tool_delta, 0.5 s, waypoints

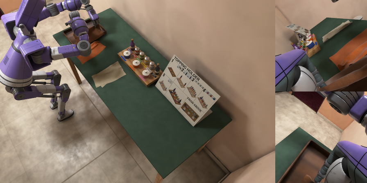R -554 1257 1383, 7 99 -8, -61 10 79, 0, tips 15 27 124, 19 40 122, 6 45 63, -10 44 55. L -384 1277 1464, 11 98 -15, -60 19 78, 1, tips 15 -27 124, 18 -41 122, 6 -45 63, -10 -43 56. Base. Camera 1367, -1 85 52, 100 1 0

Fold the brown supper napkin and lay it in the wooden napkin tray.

R500546530506500500499t501506499i501497498m500500500r500500500 L500541514511499500499t501493499i501504499m500500500r500500500 B500500500
